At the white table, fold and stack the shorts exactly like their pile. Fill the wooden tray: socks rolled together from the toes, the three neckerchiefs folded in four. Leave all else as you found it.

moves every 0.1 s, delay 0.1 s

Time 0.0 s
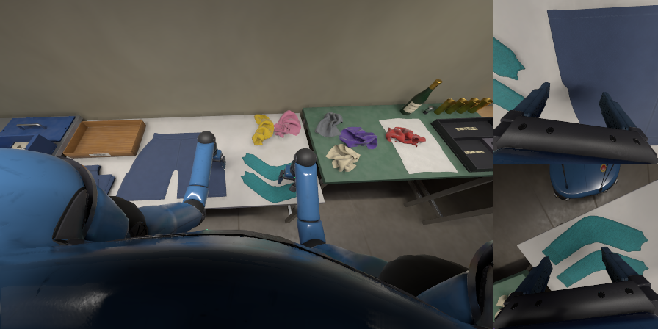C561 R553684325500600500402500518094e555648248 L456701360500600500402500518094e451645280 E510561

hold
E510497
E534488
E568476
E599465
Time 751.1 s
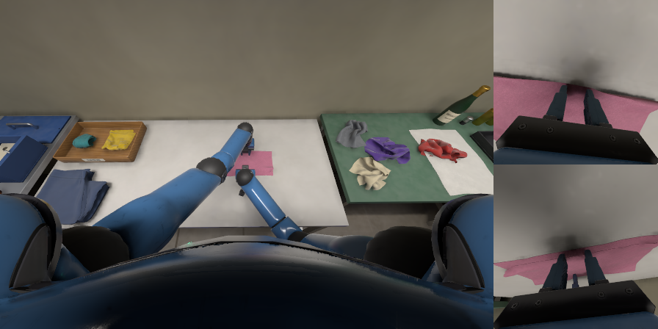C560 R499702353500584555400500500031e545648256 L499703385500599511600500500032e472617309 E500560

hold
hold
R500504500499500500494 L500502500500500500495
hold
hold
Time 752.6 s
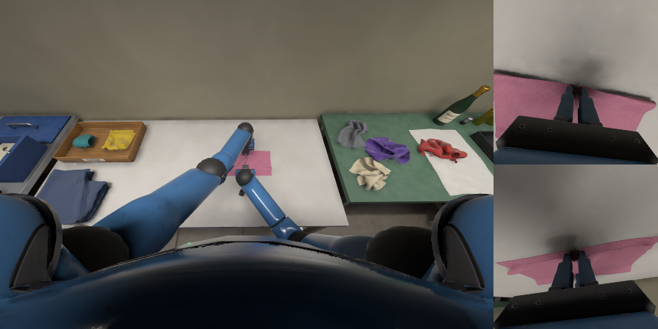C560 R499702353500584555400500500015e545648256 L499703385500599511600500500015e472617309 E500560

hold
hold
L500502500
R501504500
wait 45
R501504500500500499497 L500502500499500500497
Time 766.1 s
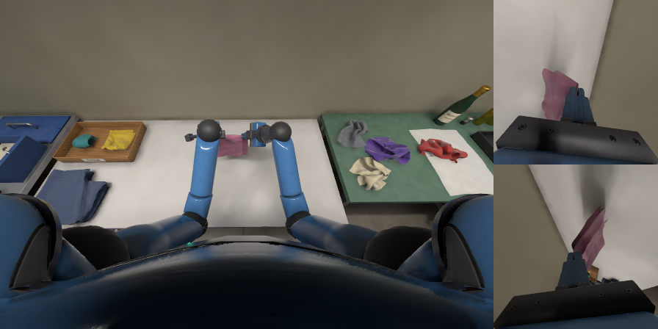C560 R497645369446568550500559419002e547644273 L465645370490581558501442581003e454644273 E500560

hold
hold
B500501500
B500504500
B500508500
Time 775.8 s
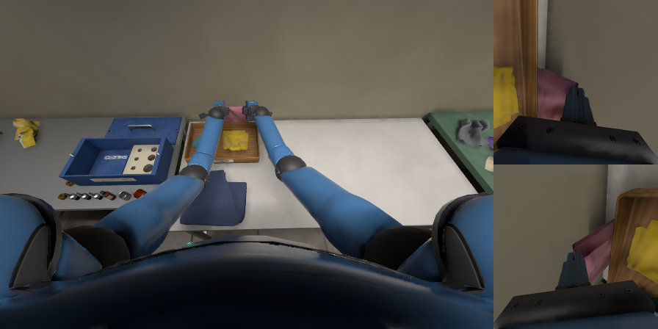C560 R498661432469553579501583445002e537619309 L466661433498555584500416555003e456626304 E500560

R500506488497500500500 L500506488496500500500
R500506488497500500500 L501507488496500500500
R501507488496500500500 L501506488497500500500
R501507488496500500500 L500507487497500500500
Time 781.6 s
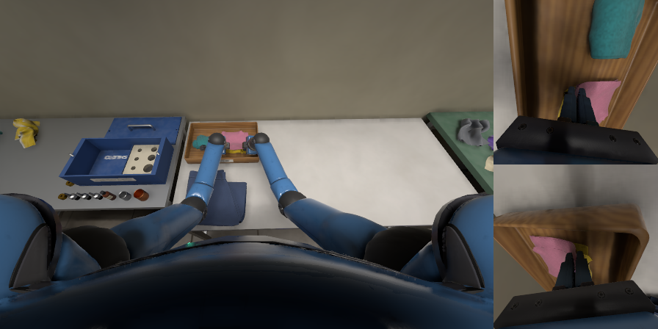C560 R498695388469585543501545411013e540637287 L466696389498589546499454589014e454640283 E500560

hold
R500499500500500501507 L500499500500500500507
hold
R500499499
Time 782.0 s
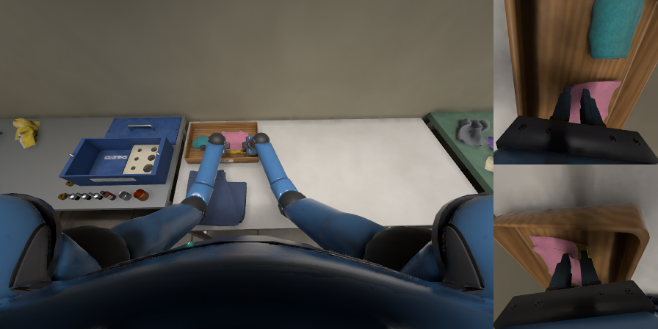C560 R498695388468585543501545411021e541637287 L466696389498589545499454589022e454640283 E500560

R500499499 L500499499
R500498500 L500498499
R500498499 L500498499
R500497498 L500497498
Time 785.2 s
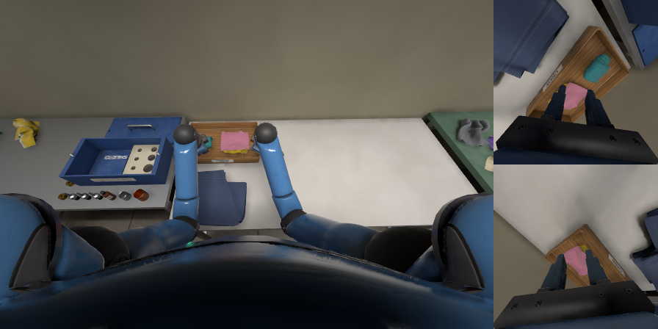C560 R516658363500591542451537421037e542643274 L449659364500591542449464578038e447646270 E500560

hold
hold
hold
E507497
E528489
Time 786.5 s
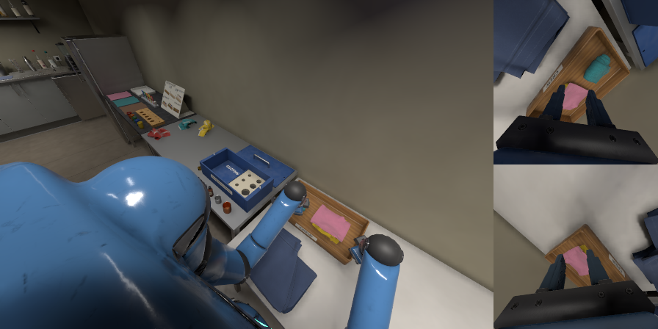C540 R616666292534591525407537493040e560651217 L576667346534591525533464587041e500654291 E553539

hold
hold
hold
hold
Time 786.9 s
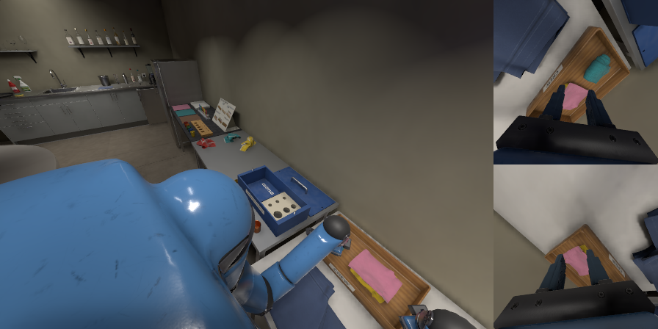C537 R625667273537591520407537506040e558653208 L593668333537591520545464581041e510655290 E562536

hold
R500500500
hold
E497500
E485499
E463499
E437499
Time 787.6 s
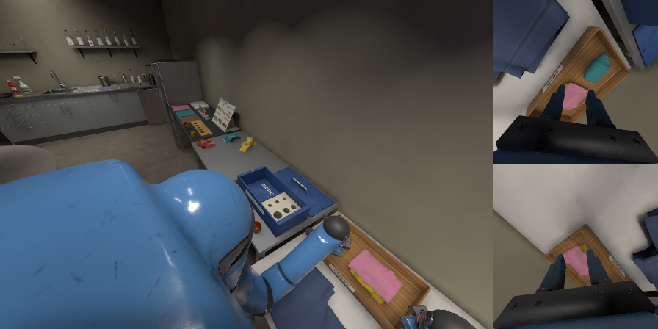C536 R623668277537591521407537503040e558653210 L590668335536591521543464583041e508655290 E560536

E410499
E386498
E364498
E348498
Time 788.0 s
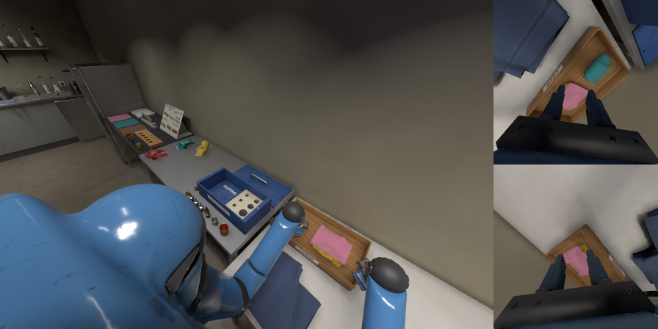C536 R593668321525591534413537467040e560653234 L540669361525591534507464593041e482655288 E537536

E335497
E328497
E326497
E330498
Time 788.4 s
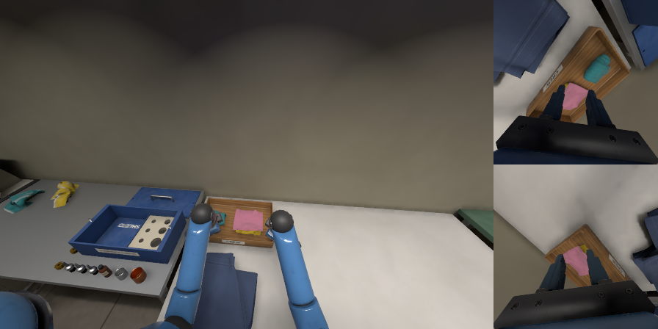C535 R506668358497591542456537418040e539653270 L439669353497591542444464574041e445656259 E496535

E338498
E352498
E370498
E392498
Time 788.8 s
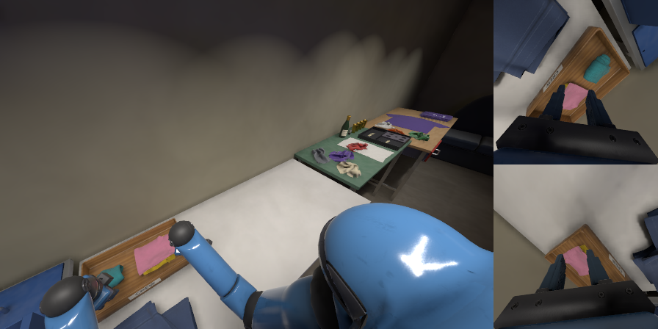C535 R419668330470591530520537409040e500654284 L371669283471591530409464521041e435656215 E456534

E417499
E445499
hold
hold
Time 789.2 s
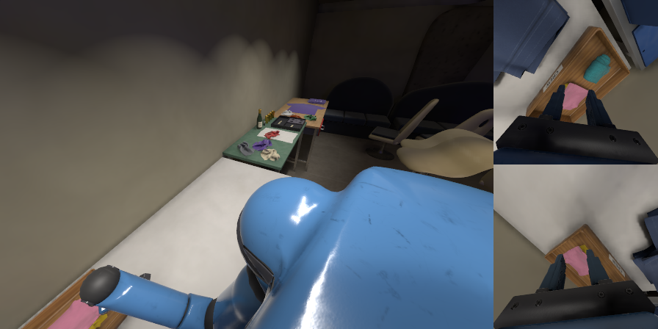C534 R387668295462591518550537422040e479654280 L358669235462591518408464488041e442656193 E435534

hold
hold
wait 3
E506502
E525510
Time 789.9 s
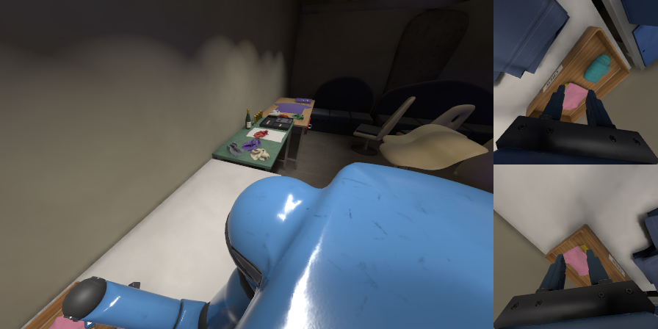C534 R386668292461591517552537423040e478654280 L358669231462591517408464486041e443656192 E434534

E555522
E588535
E617546
E636554
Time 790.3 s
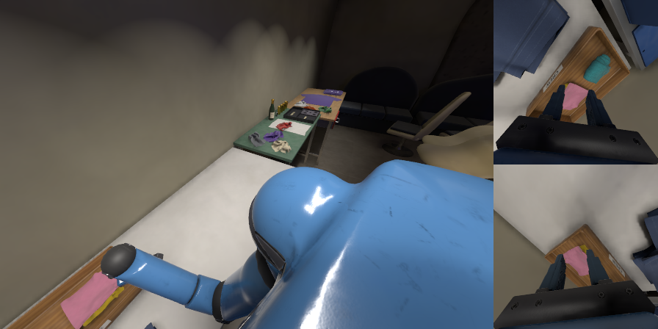C540 R406666320467591526531537412040e493651285 L364667268467591526407464509041e437654208 E449540

E644557
E640555
E624549
E597538
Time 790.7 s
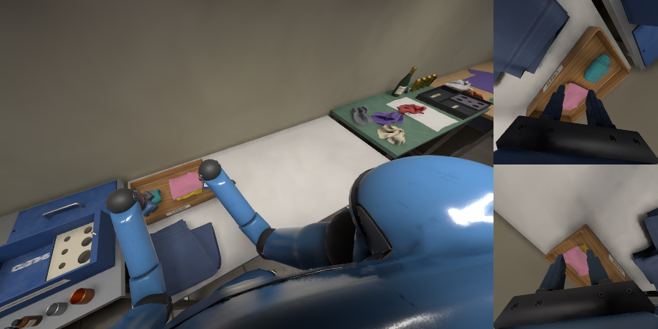C554 R478660360488591541475537411040e528646282 L414661342488591540430464561041e438648251 E484554

E562525
hold
hold
hold
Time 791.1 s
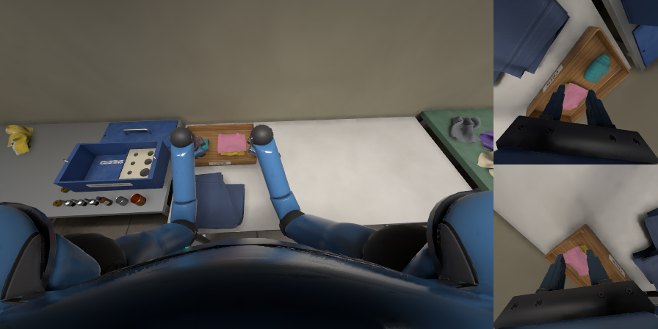C560 R515658363499591542451537421040e542643274 L448659363500591542449464578041e447646269 E499560

hold
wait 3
R500497500 L500497500
R500490500e500491501 L500490500e500491500
R500482500e500482500 L500482500e500482499
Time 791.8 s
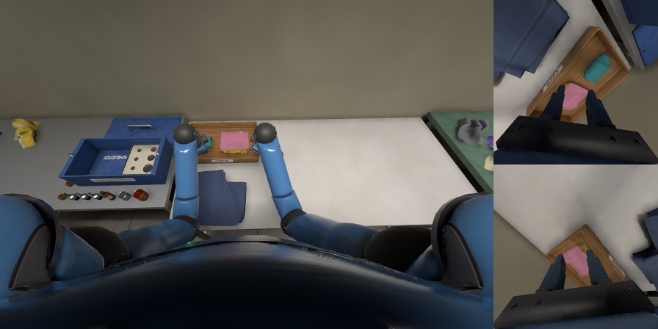C560 R516657363500591542451537421040e542642274 L449658363500591542449464578041e447645270 E500560

R500476500e500478501 L500476500e500478500
R500475499e499479502 L500474499e500479502
R500477499e500480501 L500477500e500480501
R500480500e500480500 L500480500e500480499
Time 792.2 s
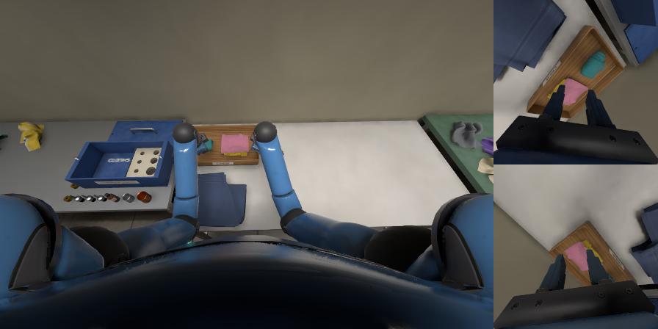C560 R516656363500591542451537421040e542642275 L449657364500591542449464578041e447644271 E500560

R500480500e500479500 L500480500e500480499
R500479500e500479500 L500479500e500479499
R500481500e501480499 L500481500e500480498
R500487500e501482497 L500487500e500482496
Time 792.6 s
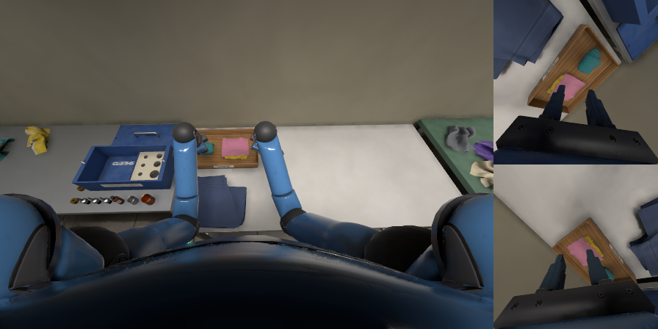C561 R516656363500591542451537421040e542642274 L449657363500591542449464578041e447644270 E500560

hold
hold
hold
hold
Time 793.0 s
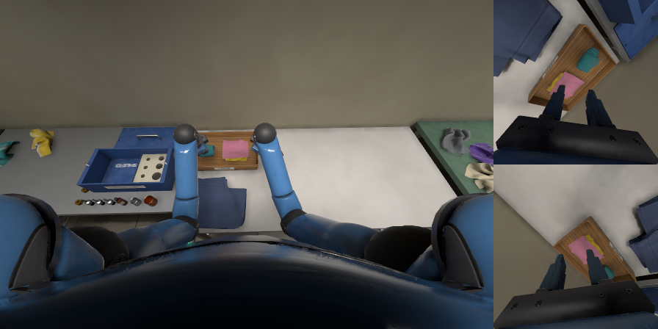C560 R516658363500591542451537421040e542643274 L449659364500591542449464578041e447646270 E500560

hold
R500499499
B500497500
B499493500
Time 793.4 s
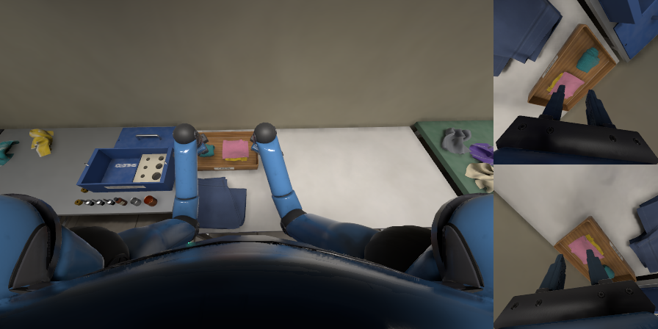C561 R516658363500591542451537421040e542643274 L449659364500591542449464578041e448646270 E500560

B498489500
B498484500
B498479500
B497475500
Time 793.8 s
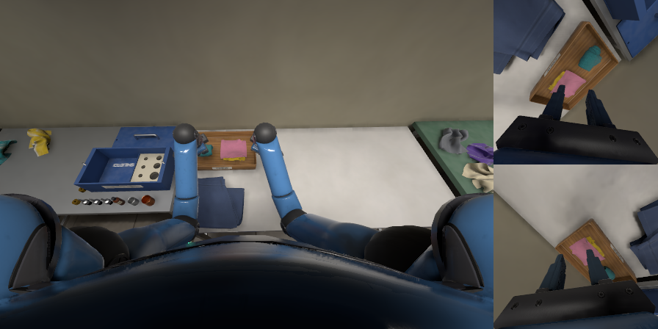C560 R516658363500591542451537421040e544643274 L449659364500591542449464578041e449646270 E500560

B497472500
B496467501
B496464501
B495460500
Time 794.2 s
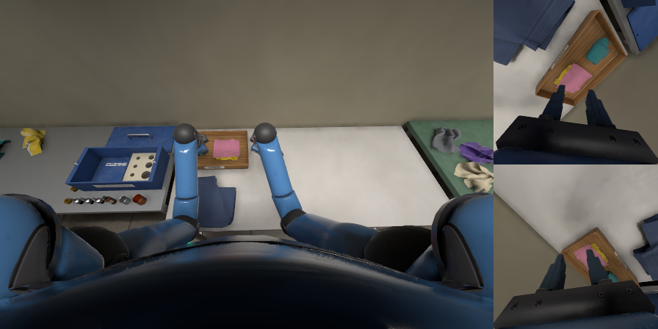C561 R516658363500591542451537421040e545643273 L449659363500591542449464578041e450646269 E500560

B495457500
B494453501
B494451501
B494448500
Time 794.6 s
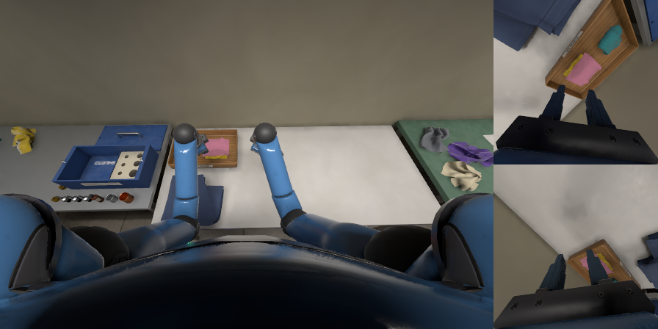C561 R516658363500591542451537421040e545643273 L449659364500591542449464578041e450646269 E500560

B494446500
B494444501
B493442501
B493440500
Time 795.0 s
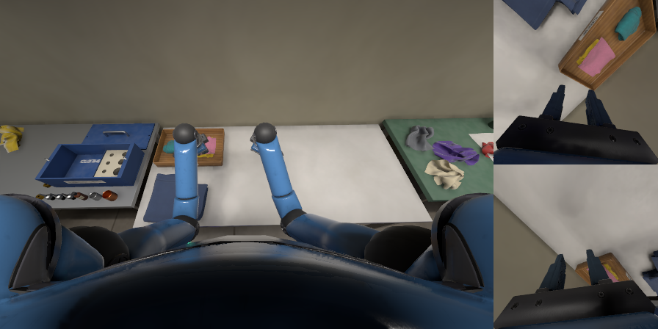C561 R516658363500591542451537421040e545643273 L449659364500591542449464578041e451646269 E500560

L501499499 B493439500
B493439501
B493439501
B493438501
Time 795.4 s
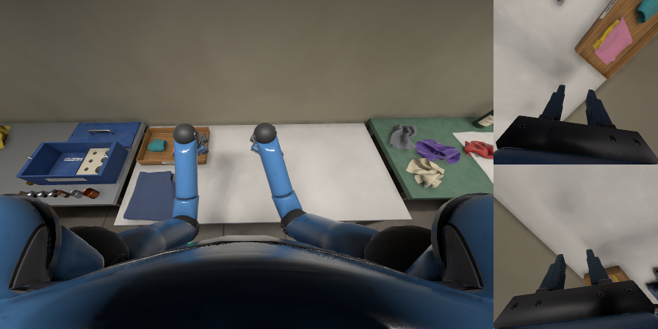C560 R515658363500591542451537421040e545643274 L449659364500591542449464578041e450646269 E500560

B493438501
B492439500
B493440500
B493442501
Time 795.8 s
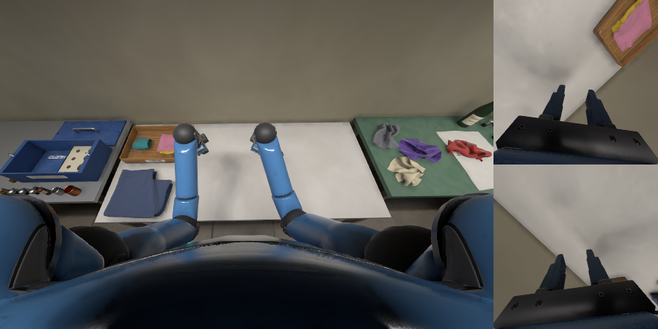C561 R516658363500591542451537421040e545643273 L449659363500591542449464578041e450646269 E500560

B493444501
B493445500
B494447500
B494449501
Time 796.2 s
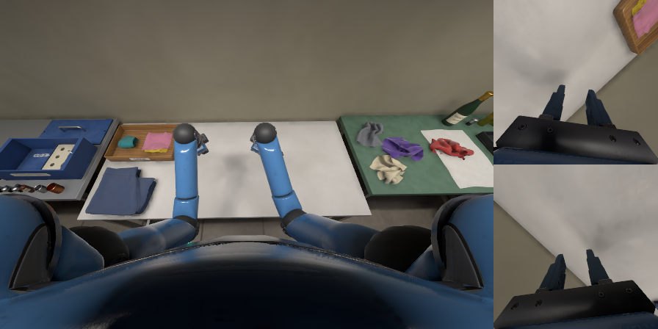C560 R515658363500591542451537421040e545643274 L449659364500591542449464578041e450646269 E500560

B495452501
B495455500
B495459500
B495462501
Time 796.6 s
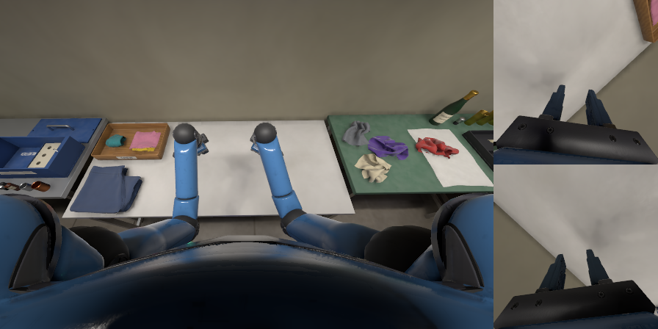C561 R515658363500591542451537421040e543643274 L448659363500591542449464578041e449646269 E500560

B496466500
B497470500
B497474500
B497478500
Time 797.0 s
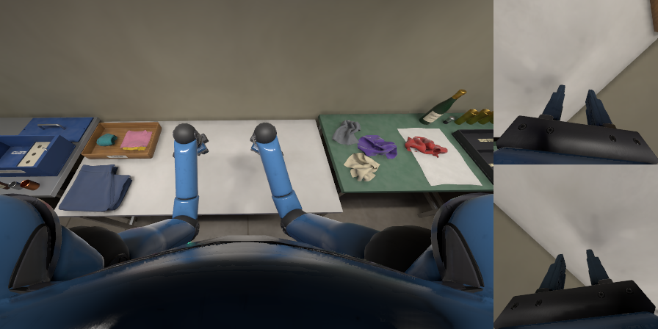C560 R515658363500591542451537421040e543643274 L448659364500591542449464578041e448646270 E500560

B498483500
B499487501
B499491500
hold
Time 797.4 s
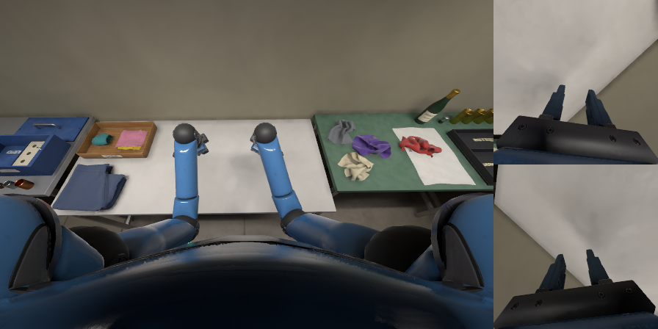C560 R515658363500591542451537421040e542643274 L448659364500591542449464578041e447646270 E500560

B500498500
B500495500
B500489500
B500484500
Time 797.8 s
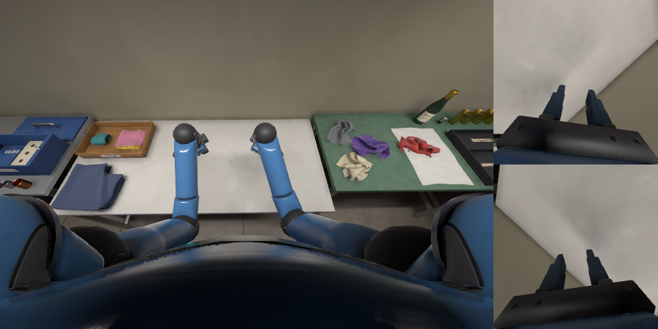C561 R516658363500591542451537421040e544643274 L449659363500591542449464578041e449646270 E500560

B500479500
B500475500
B500470500
B500466500
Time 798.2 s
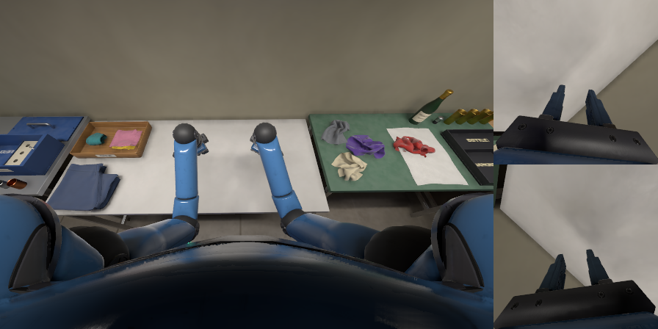C560 R515658363500591542451537421040e544643274 L449659364500591542449464578041e449646270 E500560

B500462499
B500458499
B500453500
B500450500
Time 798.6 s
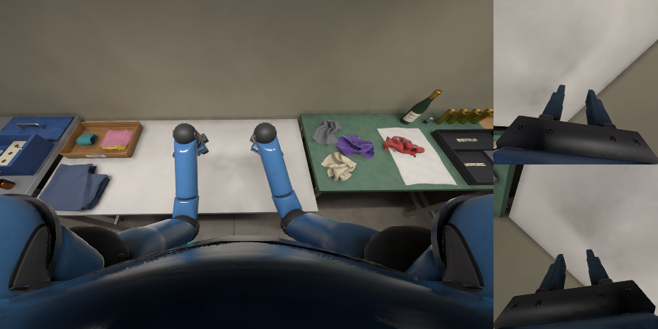C561 R516658363500591542451537421040e546643274 L449659363500591542449464578041e451646270 E500560

B500447499
B500445499
B500442500
B500440500
